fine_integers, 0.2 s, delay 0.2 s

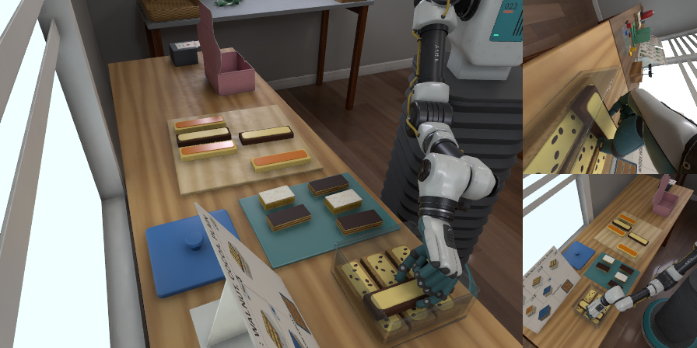R 660 -315 54, 24 -52 -82, 91 42 0, 28, tips 15 16 124, 15 76 125, 6 43 68, -10 41 60, -22 40 55. Base. Camera 1108 -556 647, -80 -7 -60, -8 100 -1
66048,-31493,5377,13925,21808,-4449,2823,1480,1637,12428,1474,7573,12514,649,4346,6798,-1039,4118,6037,-2170,4031,5509,0,0,0

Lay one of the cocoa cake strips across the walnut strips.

66024,-31524,5137,13912,21801,-4439,3238,1431,1244,12424,1495,7927,12532,646,4342,6860,-1057,4141,6009,-2135,4028,5515,0,2,2
